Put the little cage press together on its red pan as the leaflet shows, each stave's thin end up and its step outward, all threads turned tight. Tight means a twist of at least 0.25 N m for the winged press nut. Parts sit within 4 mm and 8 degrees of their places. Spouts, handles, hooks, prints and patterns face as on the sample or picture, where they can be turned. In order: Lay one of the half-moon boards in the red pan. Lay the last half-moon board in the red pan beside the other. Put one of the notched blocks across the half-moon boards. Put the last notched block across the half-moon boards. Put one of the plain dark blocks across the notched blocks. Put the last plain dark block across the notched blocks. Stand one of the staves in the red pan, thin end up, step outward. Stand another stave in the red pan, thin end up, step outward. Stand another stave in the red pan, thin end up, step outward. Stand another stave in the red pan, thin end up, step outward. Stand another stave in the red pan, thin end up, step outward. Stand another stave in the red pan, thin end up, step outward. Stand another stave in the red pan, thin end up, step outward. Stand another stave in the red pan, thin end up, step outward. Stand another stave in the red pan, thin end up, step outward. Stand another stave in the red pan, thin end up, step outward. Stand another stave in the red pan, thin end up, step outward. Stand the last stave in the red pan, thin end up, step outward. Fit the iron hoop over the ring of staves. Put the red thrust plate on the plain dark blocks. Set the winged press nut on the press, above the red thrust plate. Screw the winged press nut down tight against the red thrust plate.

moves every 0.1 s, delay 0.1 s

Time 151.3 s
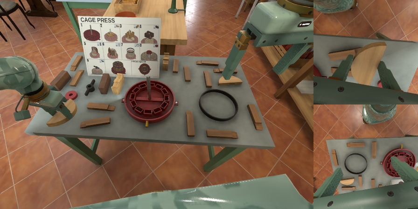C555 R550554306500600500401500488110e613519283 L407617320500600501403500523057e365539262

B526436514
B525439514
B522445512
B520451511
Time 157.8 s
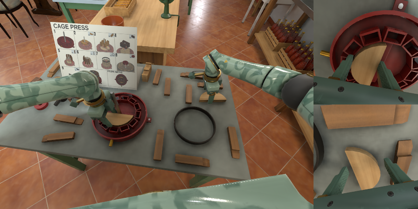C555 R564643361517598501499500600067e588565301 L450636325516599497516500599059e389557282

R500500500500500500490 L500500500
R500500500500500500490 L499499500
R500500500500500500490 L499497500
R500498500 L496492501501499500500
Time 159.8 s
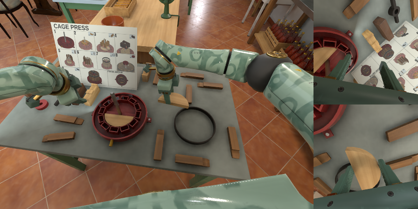C555 R512625345517598496527500596057e564557311 L423606339495587550457453577065e371544266

hold
R501500500
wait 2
R501500500
hold
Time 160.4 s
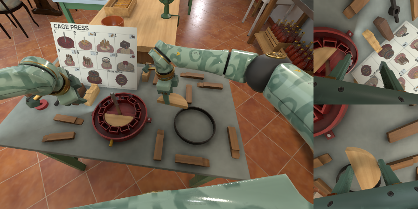C555 R512625345516599496527500596057e564558311 L423606339495587550457453577065e371544266

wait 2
B501500502
B504502507
B509504514
B514506522
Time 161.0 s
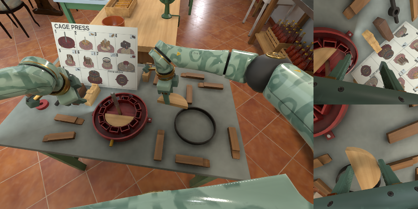C555 R512625345516599496527500596057e563558313 L423606339494587550457453577065e370544267

B518508528
B521510533
B523511537
B524511539
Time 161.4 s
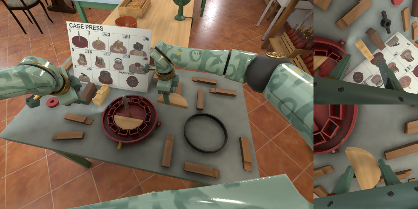C555 R512626345516599496527500596057e564558311 L423606339494587550457453577065e371544266

B524511539
B523510537
B521509533
L500499499 B518508528
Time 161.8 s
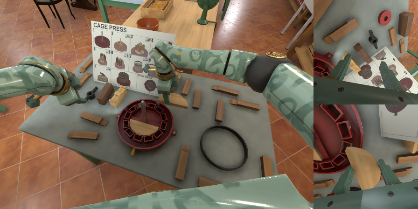C555 R512626345516599496527500596057e563558313 L423607339495587550457453577065e370544266

B514506522
B509504516
B505502508
hold
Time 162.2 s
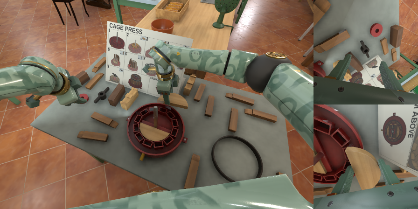C555 R512626345516599496527500596057e564558311 L423607339495587550457453577065e371544266

hold
hold
hold
hold
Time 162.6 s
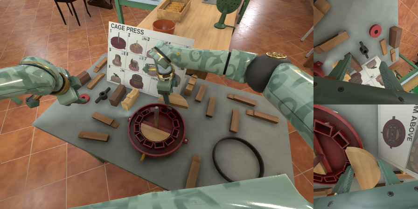C555 R512626345516599496527500596057e564558311 L423606339495587550457453577065e371544266

R492500496500501500500
R482500491500503500500
R469502484500505500500
R461503479500507500500e470502500
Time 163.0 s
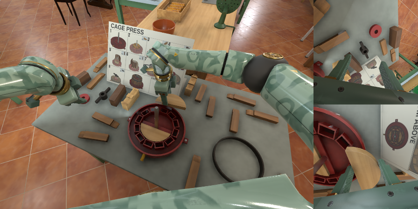C555 R507626343516599495530500595057e559559311 L423606339494587550457453577065e371544266

R465506477500507500500e473503499
R475508478500507500500
R488509483500505500500
R496506490
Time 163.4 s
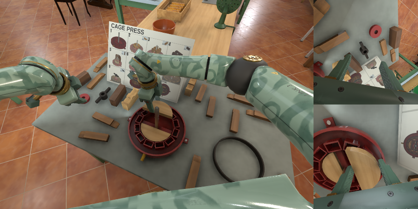C555 R495628335516598494538500592057e552560311 L423606339495587550457453577065e372544266

R500502495
hold
hold
hold
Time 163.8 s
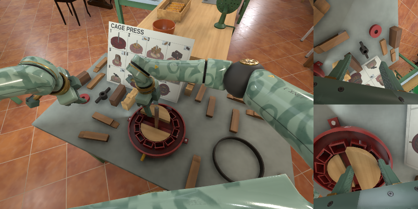C555 R494630333516599493540500592057e551561310 L423606339495587550457453577065e371544266

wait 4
R501500498
R502500496
R504501492
R506502490
R506503491499499500500
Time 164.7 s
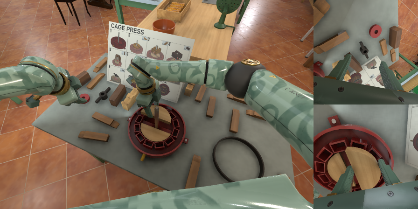C555 R495630331516599493540500592057e553562310 L423606339495587550457453577065e371544266

R506503492
R503504495
R501506497
R500507499
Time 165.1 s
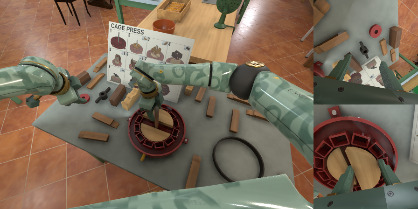C555 R497632328516599493539501592057e555563310 L423606339495587550457453577065e371544266

R501508499
R501507500
R500506500
hold
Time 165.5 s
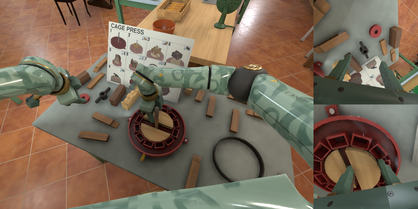C555 R497635328516598493539501592057e555565309 L423606339495587550457453577065e371544266

hold
hold
R501499499500500500510 L500499499500500500491
R501500499500500500508
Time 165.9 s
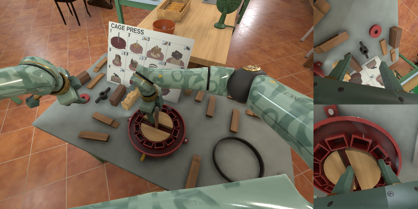C555 R497636328516599493539501592057e555565309 L423606339495587550457453577062e371544266

hold
L500500500
R500499500
R499497500
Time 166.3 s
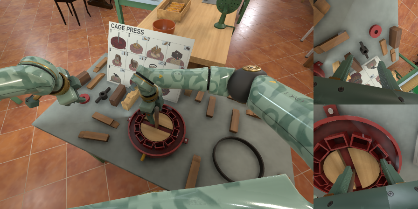C555 R497636328516598493539501592065e555565309 L423606339495587550457453577056e371544266

R498494501 L501500500
R497489502501503501500 L506502501499497497500
R498484504501508501500 L512505503498494494500
R503481506502517501500 L524511507496490490500
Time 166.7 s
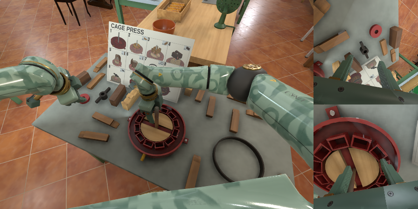C555 R496634328515599493541500591065e555564310 L424607339495587549455454577056e372545267

R508480509502526501500 L535517511494486486500
R515481510502533502500e520493502 L546522515493483484500
R521482511501537502500 L553526517493482483500
R525483512500538501500 L553529517492482484500
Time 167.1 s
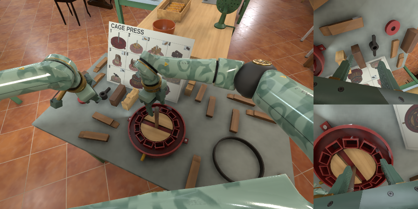C555 R500625332510599491573499568065e563561310 L440615344504591540432473568056e384551279

R528484512500538501500 L550530515492483485500
R529485512500538501500 L540527512493485487500
R530486513499538501500 L530523509495488490500
R530487513499539500500 L518517505497493493500
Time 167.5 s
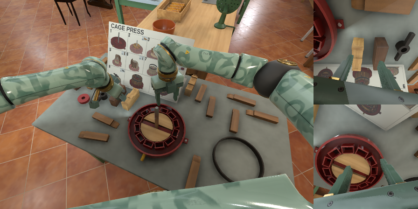C555 R510620337503599488597501526065e572561309 L457626349512594532416493553056e396558286

R530488514499538500500 L508511502498497496500
R530489516499538500500 L502505501
R529490517499538501500e520506491 L501501500
R527493519500538501500
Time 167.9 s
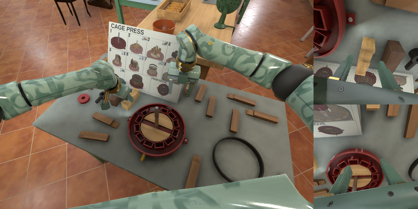C555 R523615343495599487596501471065e583562305 L462631351517594529412501548056e401562288

R526495521500538501500
R524495523500538502500e513499494
R522497524500538503500
R519500526500538504500
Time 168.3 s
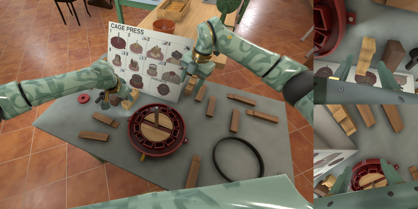C555 R534612351487599492566503425065e589563302 L463631351517594530412500548056e401562288

R517504527500538504500
R514506529500537505500e500505498
R511509529499538506500
R508512530499537507500
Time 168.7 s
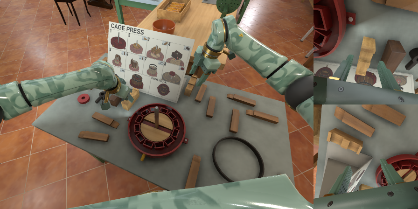C555 R542614364477597503510505401065e590566300 L463631351517594530412500548056e401562288

R506517528499535508500
R504521524499531507500e490511499
R502523518499524506500e490508500
R501518511500514504500
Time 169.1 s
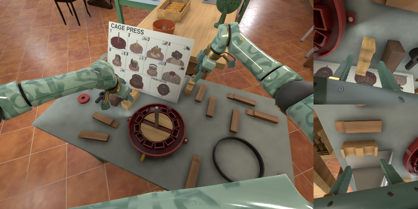C555 R545621375471595513463501407065e585570300 L463631351517594530412500548056e401562288

R500512505500506502500
R499506502
hold
R500500500501500500500
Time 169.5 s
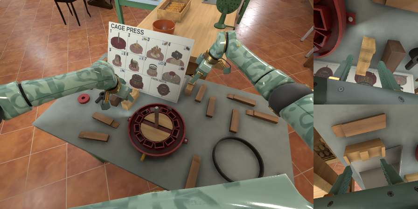C555 R545626378469594515455500411065e583572300 L463631351517594530412500548056e401562288

hold
hold
L500502500
L500506500
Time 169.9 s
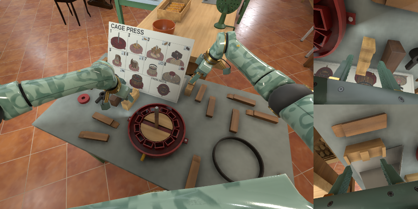C555 R545626378469594516455500411065e583572300 L463631351517594530412500548056e401562288

L501511500
L501515500
L501517499
L500515499
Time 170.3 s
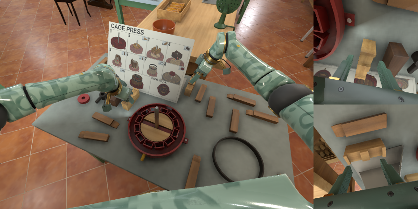C555 R545626378469594516455500411065e583572300 L463636351517594530412501548056e402564287

L500510499501500500500
L499506500
L500502500
hold
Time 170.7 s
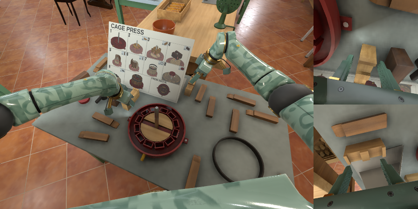C555 R545626378469594516455500411065e583572300 L463641351517594530412500548056e403567287

hold
hold
L500499499500500500460
L500499499500500500460
L500500500500500500460
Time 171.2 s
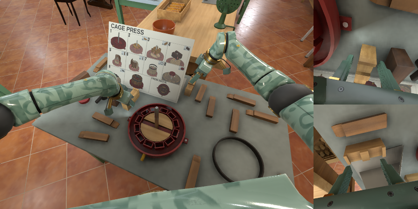C555 R545626378469594516455500411065e583572300 L463641351517594530412500548054e403567287

L500500500500500500490
L500499500500500500490
L500498499500500500490
L500493499
L500486499
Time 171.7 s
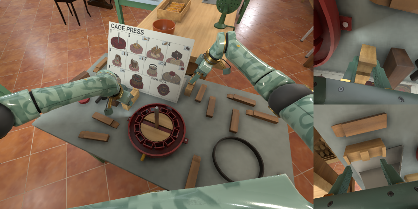C555 R545626378469594516455500411065e583572300 L463640351517594530412500548031e403567287

L502476498e494485504
R500499499 L505465496501499501500
L513456493503498502500
L524451490505498503500
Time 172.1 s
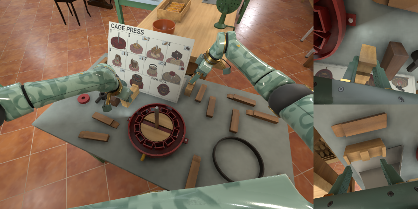C555 R545626378469594516455500411065e583572300 L464631350516594531412499547031e401561288

L536451487507498504500
L547456487508498504500
L555463487508497504500
L560470487507497503500
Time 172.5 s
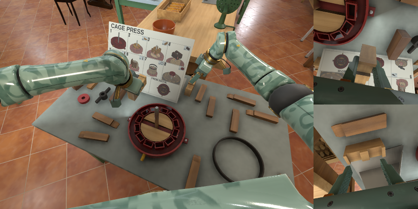C555 R545626378469594516455500411065e584572300 L477612345510591540411491544031e406552293

L563477484505498502500
L563483479503498501500
L556491469501498500500
L543501458498499498500
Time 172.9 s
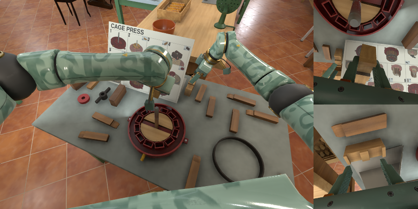C555 R545626378469594516455500411065e583572300 L505602337505588547409485539031e433546300

L524512449495500496500
L503522443492500495500
L487530445492500495500
L477536453492500496500
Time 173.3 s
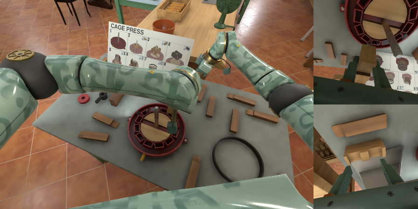C555 R545626378469594516455500411065e583572300 L512608316510591540408492539031e434550300

L475537466493500497500
L479536482494500498500
L486528495
L493519502498501499500
